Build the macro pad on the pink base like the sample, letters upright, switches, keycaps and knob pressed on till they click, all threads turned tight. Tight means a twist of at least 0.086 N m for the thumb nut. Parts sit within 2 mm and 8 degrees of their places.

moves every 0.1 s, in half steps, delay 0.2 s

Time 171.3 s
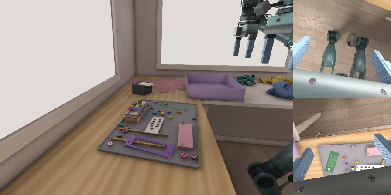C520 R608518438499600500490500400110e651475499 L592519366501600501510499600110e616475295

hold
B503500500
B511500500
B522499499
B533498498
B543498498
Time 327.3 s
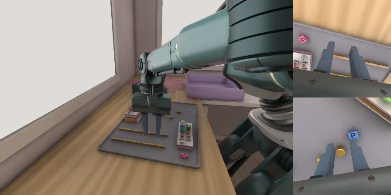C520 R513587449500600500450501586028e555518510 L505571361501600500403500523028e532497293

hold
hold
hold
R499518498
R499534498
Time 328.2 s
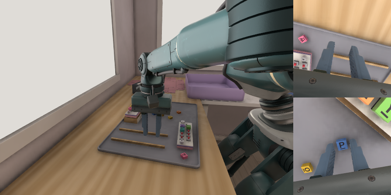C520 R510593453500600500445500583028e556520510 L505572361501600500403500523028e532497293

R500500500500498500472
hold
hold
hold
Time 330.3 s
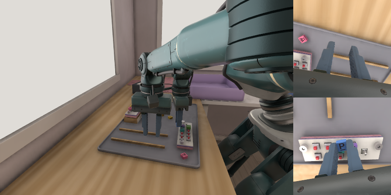C520 R535583398501600500507500600017e534524473 L505571361501600500403500523028e532497293

R514508469500512500500
R504514492
R500510500
hold
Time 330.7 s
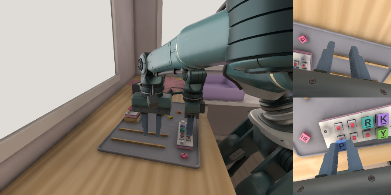C520 R541583384500600500523500597017e532527459 L505571361501600500403500523028e532497293

hold
R498502501
hold
R498504501
R500504500
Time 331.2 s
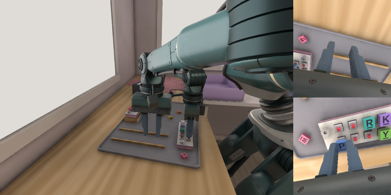C520 R540585384500600500523500597017e532528459 L505571361501600500403500523028e532497293

R500508500
R500510500
R500508500
hold
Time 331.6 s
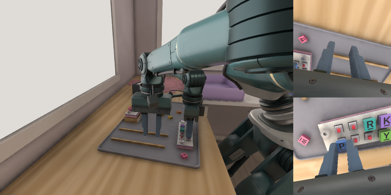C520 R540586384500600500523500597017e532528460 L505571361501600500403500523028e532497293

hold
R500510500
R500518500
R500520500
hold
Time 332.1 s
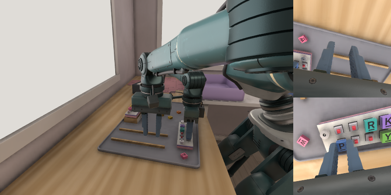C520 R540587384500600500523500597017e532529459 L505571361500600500403500523028e532497293

hold
R500508500
R500502500500500500510
R500500500500500500503
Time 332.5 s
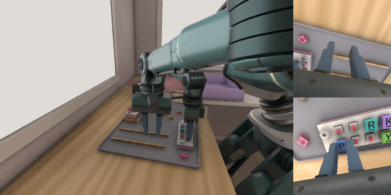C520 R540587384500600500523500597017e532529459 L505572361500600500403500523028e532497293

R500498500
R500490500
R498484505
R491486527500494500500
